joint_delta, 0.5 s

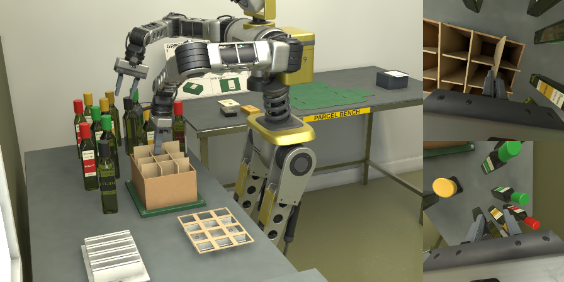R joints 91 62 -90 118 74 -79 -34, 457 -248 1023, 34 1 -94, 94 3 34, 42. L joints 96 13 -118 103 -101 63 95, 406 18 899, 18 0 -98, 2 -100 0, 2. Torso joints 461. Base. Camera 714 1587 1522, -28 -89 -35, -95 31 -3

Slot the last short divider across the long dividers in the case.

R503500502499505496498500 L482491482486480481508498 T496 B500500500
